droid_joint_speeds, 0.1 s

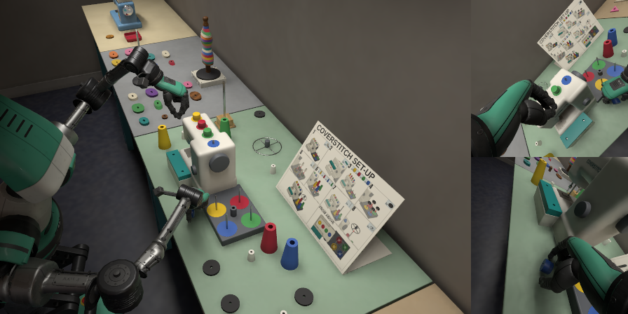R joints 110 20 -91 83 103 -54 -13, 568 95 18, -10 3 -99, 29 96 0, 28, tips 15 17 125, 15 76 125, 6 43 75, -10 41 65, -21 39 59. L joints 141 59 -77 97 87 -98 38, 557 265 318, -1 0 -100, -100 0 1, 0, tips 15 -42 124, 24 -50 125, 6 -51 125, -10 -41 60, -22 -40 55. Torso joints 89. Base. Camera 587 -825 1008, 12 77 -63, 99 -15 0

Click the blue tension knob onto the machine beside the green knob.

[0.00, 0.00, 0.00, 0.00, 0.00, 0.00, 0.00, 0.76, 0.000, 0.061, 0.000, 0.001, -0.050, 0.000, 0.000, 0.000, 0.000, 0.000, 0.000, 0.000, 0.000, 0.000, 0.000, 0.00, 0.00, 0.00, 0.00, 0.00, 0.00, 0.00, 1.00, 0.000, 0.000, 0.000, 0.000, 0.000, 0.000, 0.000, 0.000, 0.000, 0.000, 0.000, 0.000, 0.000, 0.000, 0.000, 0.000, 0.000, 0.000, 0.00]
